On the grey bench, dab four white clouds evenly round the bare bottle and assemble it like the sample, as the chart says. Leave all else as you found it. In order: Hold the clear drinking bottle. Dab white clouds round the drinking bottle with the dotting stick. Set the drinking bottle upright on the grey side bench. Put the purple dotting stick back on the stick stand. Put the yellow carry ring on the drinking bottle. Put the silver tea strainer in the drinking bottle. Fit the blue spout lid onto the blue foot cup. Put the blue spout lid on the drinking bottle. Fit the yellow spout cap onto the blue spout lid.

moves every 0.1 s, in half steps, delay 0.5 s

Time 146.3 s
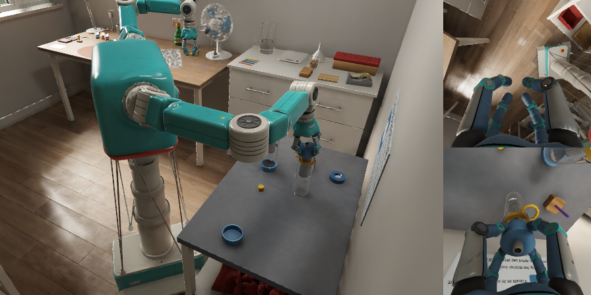C535 R574651470523597502584479550043t500472622i529500622m500529622r472500622e517602412 L461635657500600500580500440028t500521623i521500623m500480623r480500623e388580658

R503504500498500523500i455502467m501455467r545503468
R501504501497500514500i455502466r545503468
R500504500499500507500i455503466r545503468
Ri455503466m501455466r545503468
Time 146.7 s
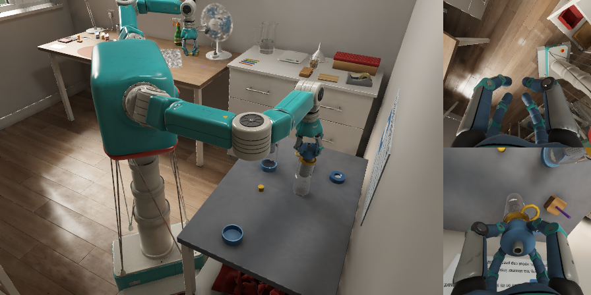C535 R575652470514599502585487551043t500472622i529500622m500529622r472500622e520603417 L461635657500600500580500440028t500521623i521500623m500480623r480500623e388580658

R499500499i455503466m501455466r545503468
Ri455503466m501455466r545503468
Ri455503466r545503468
Ri455503466r545503468
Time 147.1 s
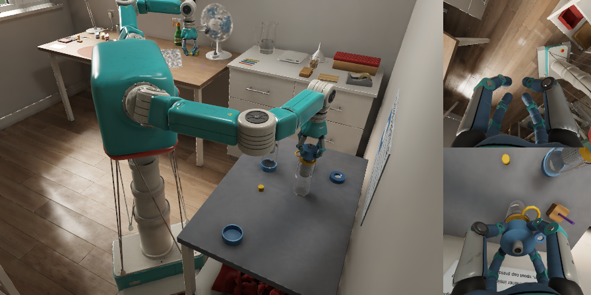C535 R575653470501600500586499551043t500472622i529500622m500529622r472500622e522604422 L461635657500600500580500440028t500521623i521500623m500480623r480500623e388580658

R499504499i455503466r545503468
R499506499i455503466r545503468
R499508499i455503467m501455467r545503469
R499510499500504500500i455503467r545503469
R499512499500524500500i455503467r545503469
R499512499499548501500i455503467r545503469
R500512500499576501500i455503467m501455466r545503468
R499512501500596500500t500531481i455503466m501455466r545503468
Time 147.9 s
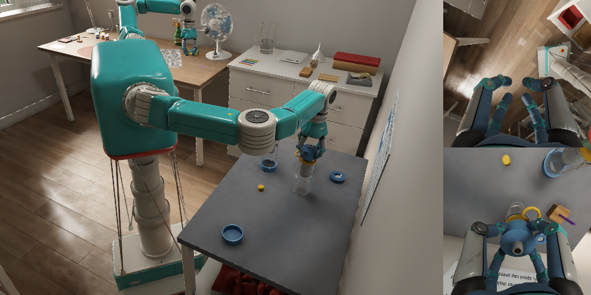C535 R575653470500600500586499551043t500472622i529500622m500529622r472500622e522604421 L461635657500600500580500440028t500521623i521500623m500480623r480500623e388580658

R497512500500604500500i455503467m501455466r545503468e500498500 Le501500499
R500510500500606500500i455503467m501455466r545503468
R500510500500606500500i455503467m501455466r545503468
R500510500500606500500i455503466m501455466r545503468
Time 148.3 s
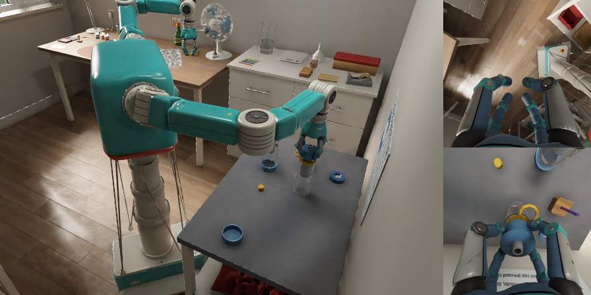C535 R576653470500600500598500520043t500472622i529500622m500529622r472500622e522604422 L461635657500600500580500440028t500521623i521500623m500480623r480500623e388580658

R500510500500606500500i455503466m501455466r545503468
R500510500500606500500i455503466m501455466r545503468
R500510500500606500500i455503466m501455466r545503468
R500510500500606500500i455503467m501455466r545503469
